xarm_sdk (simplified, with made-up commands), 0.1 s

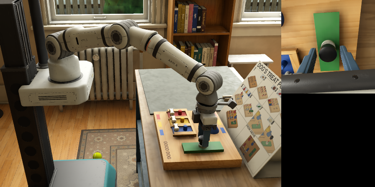R 612 -466 82, 0 1 -100, 8 -100 -1, 48. Base. Camera 364 -1428 751, 2 89 -45, 100 -2 0
arm.set_servo_cartesian([611.7, -466.4, 81.8, -179.6, -0.1, 4.4])
arm.set_gripper_position(370)
base.move(0.0, 0.0, 0.0)

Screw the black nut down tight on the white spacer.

arm.set_servo_cartesian([611.8, -466.0, 88.0, -179.7, -0.1, 4.4])
base.move(0.1, 0.0, 0.0)
